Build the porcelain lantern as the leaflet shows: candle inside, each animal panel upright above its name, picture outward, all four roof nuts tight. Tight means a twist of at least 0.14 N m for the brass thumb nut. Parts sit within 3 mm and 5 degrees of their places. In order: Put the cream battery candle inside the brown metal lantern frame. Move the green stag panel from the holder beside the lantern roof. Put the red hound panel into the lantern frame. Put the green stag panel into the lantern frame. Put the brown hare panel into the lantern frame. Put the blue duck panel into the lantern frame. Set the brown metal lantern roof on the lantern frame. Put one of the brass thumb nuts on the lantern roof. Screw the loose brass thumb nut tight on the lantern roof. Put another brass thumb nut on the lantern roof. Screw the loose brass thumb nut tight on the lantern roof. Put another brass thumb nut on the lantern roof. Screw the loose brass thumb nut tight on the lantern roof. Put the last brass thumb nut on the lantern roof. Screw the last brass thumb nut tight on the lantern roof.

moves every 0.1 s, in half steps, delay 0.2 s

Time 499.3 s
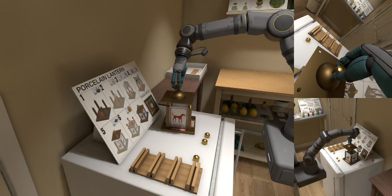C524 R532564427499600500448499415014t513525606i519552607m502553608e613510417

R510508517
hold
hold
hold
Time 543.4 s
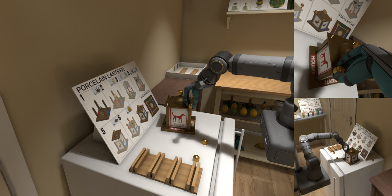C524 R542582417500600499459501591013t512527603i519552605m503552605e621537352

Rt506521492i496485494m501492497
Rt506520492
Rt506516494i495488495m501495498
R500498503500506497500t506517494e496494505
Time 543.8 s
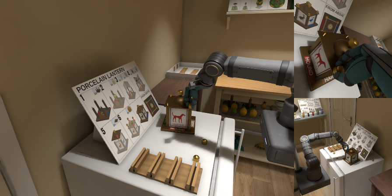C524 R542582417499600500470500595012t512527604i520551605m503551605e620539352

R500500503498538499500e479494514
R502498504498570499500e461490528
R502498504500568500500
Rt505515495i498488496m501496498
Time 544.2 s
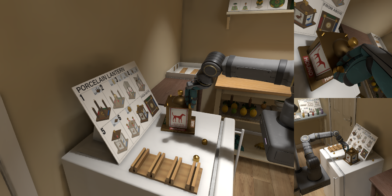C524 R542582417500600500486500599012t512527604i519552605m503551605e617538354

R503498502t506514495i498489496
R503498502500504500500t507517494i498488495m501495498
Rt507520492i498486494m501494497
Rt507523490i498483493m501492497
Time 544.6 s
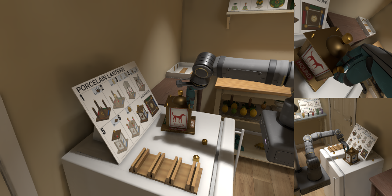C524 R542582417500600500504500600013t512526604i519552605m503551605e614538356

R503498502500506500500t508525489i498482492m501492496
R504498501500538500500t508526488e476496519
R504498501499570502500
R506498502500568500500t507525489
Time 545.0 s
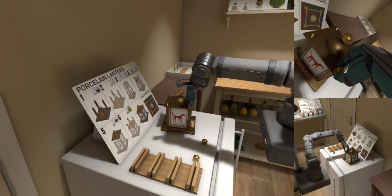C524 R542582417500600500509500600012t512527604i518552605m503551605e613538357

R506498502500542500500t507524490
Rt508523491i499483493
Rt509522491i499484493m501492497
Rt509521492i498485494m500493498
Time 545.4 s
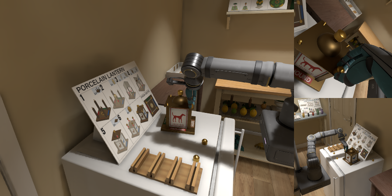C524 R542582418500600501538499592013t511526604i518552605m503551605e607539361

R504498501498506499500t508519493m500494498e497492508
R506498499497540500500i498487495e477488530
R506498499497570500500t509518493e458484556
R503500500500568500500i499487495m501497498
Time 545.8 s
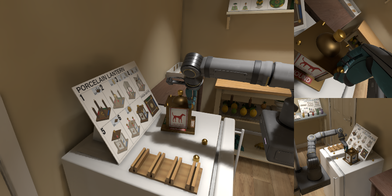C524 R542582418500600500543500590013t513526604i517552605m503550605e606539362

Ri498486495
R502498501500514500500t509520493i498485494
Rt510523491i499483493m500496499
Rt510524489i499481492m500495498
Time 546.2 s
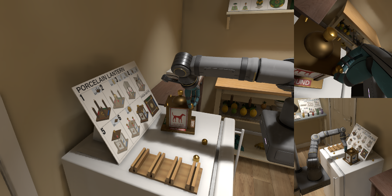C524 R543582417500600501567499574013t511526604i517553605m504550604e601538369

hold
Rt510524490i500482493
R498498503500516500500t510523490i501482493m500497499e490496517
R495500506500540500500t508523490i501481492m500500501e476492542
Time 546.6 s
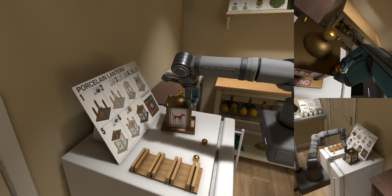C524 R543582417500600500567500574011t512527603i515553605m504548603e601538369

R494500508500548500500t507521491i500481492m500498499
R496498509499536502500t508519492i500483493m500498499
Rt510518493i499484494
Rt510516494i498485494m500499499
